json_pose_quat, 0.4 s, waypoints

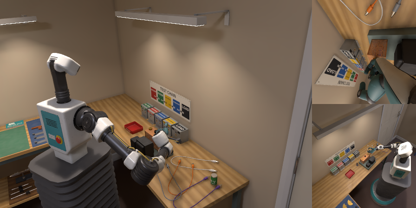R 474 -296 223, 90 34 29, 19 29 -94, 13, tips 17 27 107, 18 67 108, 6 43 74, -10 40 66, -21 39 60. Base. Camera -679 -1017 997, 75 51 -41, 54 -84 -6
{"arm": {"position": [0.474, -0.296, 0.223], "rotation": [0.704, -0.452, 0.388, -0.387], "gripper": 0.013, "thumb": [0.017, 0.027, 0.107], "index": [0.018, 0.067, 0.108], "middle": [0.006, 0.043, 0.074], "ring": [-0.010, 0.040, 0.066], "little": [-0.021, 0.039, 0.060]}, "base": [0.000, 0.000, 0.000]}

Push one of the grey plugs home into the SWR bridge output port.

{"arm": {"position": [0.466, -0.321, 0.206], "rotation": [0.706, -0.285, 0.544, -0.353], "thumb": [0.017, 0.027, 0.106], "little": [-0.021, 0.039, 0.059]}}
